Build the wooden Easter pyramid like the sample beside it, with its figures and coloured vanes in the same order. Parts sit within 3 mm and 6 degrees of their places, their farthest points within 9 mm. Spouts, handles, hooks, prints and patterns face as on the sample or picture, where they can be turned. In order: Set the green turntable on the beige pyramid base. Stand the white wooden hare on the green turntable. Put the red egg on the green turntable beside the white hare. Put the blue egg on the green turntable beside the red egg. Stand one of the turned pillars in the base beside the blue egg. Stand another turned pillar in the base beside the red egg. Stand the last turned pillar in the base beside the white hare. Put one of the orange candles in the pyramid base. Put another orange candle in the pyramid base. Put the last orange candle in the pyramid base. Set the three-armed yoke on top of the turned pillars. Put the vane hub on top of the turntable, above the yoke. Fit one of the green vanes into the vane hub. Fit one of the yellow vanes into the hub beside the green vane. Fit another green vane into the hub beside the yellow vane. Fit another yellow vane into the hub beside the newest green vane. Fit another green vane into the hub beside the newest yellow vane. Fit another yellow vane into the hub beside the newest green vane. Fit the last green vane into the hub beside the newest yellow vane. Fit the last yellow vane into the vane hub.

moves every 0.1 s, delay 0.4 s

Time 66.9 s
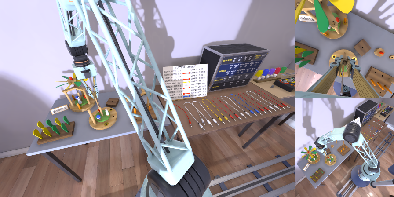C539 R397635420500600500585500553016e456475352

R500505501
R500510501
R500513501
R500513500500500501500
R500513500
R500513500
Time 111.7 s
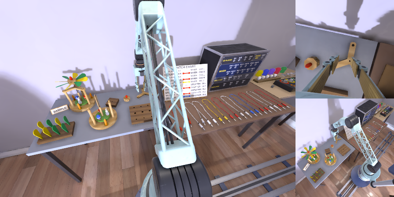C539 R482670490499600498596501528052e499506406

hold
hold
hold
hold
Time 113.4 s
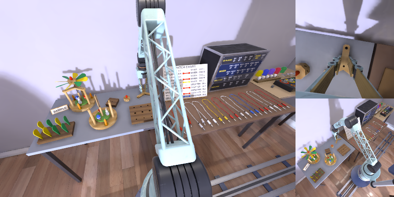C539 R484676493500600500596500528028e498510409

R481462482500499499500
R471459475499498499500
R465457470499497498500
R463456468498496498500
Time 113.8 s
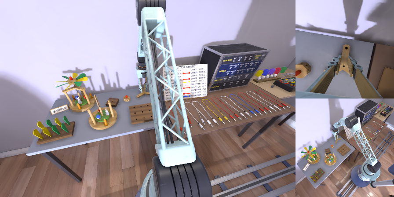C539 R483672492500600500596500528027e498505405

R462457467498496498500
R462459467498496498500
R462460467498495498500
R462460466498495499500
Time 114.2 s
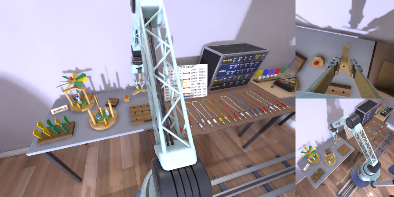C539 R474657483501600502595498530027e493494395

R461460466498495500500
R461461465498495500500
R460464464497495500500
R459465463498496501500
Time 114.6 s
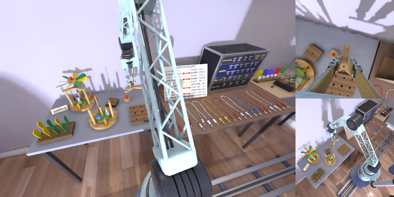C539 R456637468505600502593495537027e483480376

R458467463498496502500
R457469461498495502500
R456473460497495503500
R456478459497495503500
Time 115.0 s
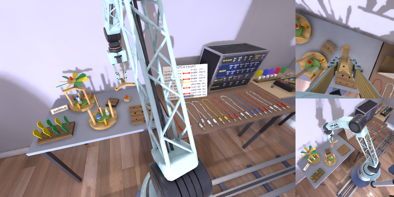C539 R440622453505600502590494543027e479471361

R455484457498496503500
R454492456498497503500
R458503459498498502500
R465511466498498502500
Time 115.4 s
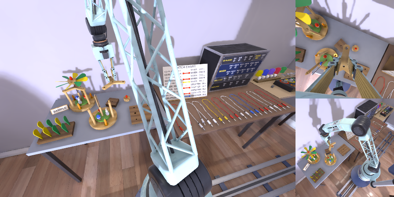C539 R423609437503600502587497549027e475465348

R478513478
R490509488
R496504496
hold
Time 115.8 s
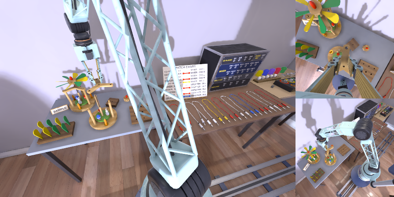C539 R405607419501600501585498552027e469463340

hold
hold
hold
hold
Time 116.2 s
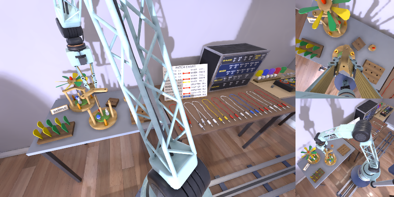C539 R401611414500600500585500553027e467464339

hold
R503500496
R505501491
R507502487
R508503487
R505505491
R502508496
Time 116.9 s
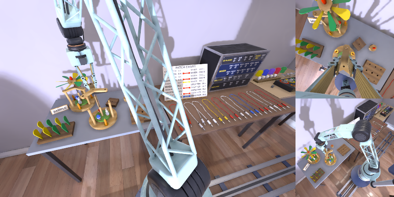C539 R401611414500600500585500553027e468463338

R500509499
R500508500
R501505500
hold
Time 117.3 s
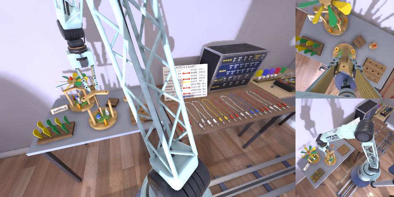C539 R404613409499600501585500553027e469462336

R500500500
hold
R500501500
R500505500
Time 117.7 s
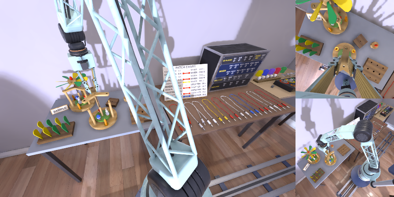C539 R404616409500600500585500553027e468463337

R500511500
R500516500
R500518500
R500518501
